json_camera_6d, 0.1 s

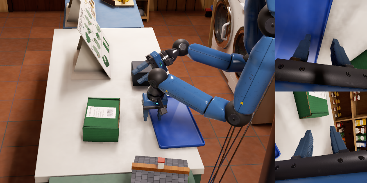R 1 -64 1806, -83 56 -7, -47 -76 -46, 40. L 60 103 1751, -7 69 72, -99 5 -14, 47. Base. Camera 1017, 3 -86 -51
{"right": {"position": [0.001, -0.064, 1.806], "rotation": [0.305, 0.346, -0.887, -0.470, -0.756, -0.456], "gripper": 0.040}, "left": {"position": [0.060, 0.103, 1.751], "rotation": [0.127, 0.721, -0.682, -0.990, 0.045, -0.136], "gripper": 0.047}, "base": [0.000, 0.000, 0.000]}

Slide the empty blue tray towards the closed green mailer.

{"right": {"position": [0.001, -0.064, 1.806], "rotation": [0.305, 0.345, -0.888, -0.471, -0.755, -0.456], "gripper": 0.040}, "left": {"position": [0.061, 0.112, 1.756], "rotation": [0.127, 0.721, -0.681, -0.989, 0.044, -0.138], "gripper": 0.024}, "base": [0.000, 0.000, 0.000]}
